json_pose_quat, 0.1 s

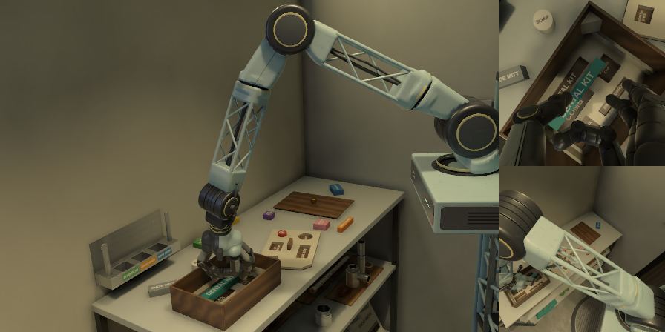R 709 4 78, 9 -30 -95, -99 -9 -6, 60, tips 0 -29 176, 30 80 180, 0 54 178, -30 -25 119. Camera 395 1313 838, 16 -94 -31, -99 -14 -6
{"arm": {"position": [0.709, 0.004, 0.078], "rotation": [0.083, 0.726, -0.668, 0.137], "gripper": 0.060, "thumb": [0.000, -0.029, 0.176], "index": [0.030, 0.080, 0.180], "middle": [0.000, 0.054, 0.178], "ring": [-0.030, -0.025, 0.119]}}

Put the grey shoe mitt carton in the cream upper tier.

{"arm": {"position": [0.702, 0.003, 0.079], "rotation": [0.071, 0.806, -0.571, 0.138], "index": [0.030, 0.085, 0.179], "middle": [0.000, 0.055, 0.178], "ring": [-0.030, -0.025, 0.120]}}
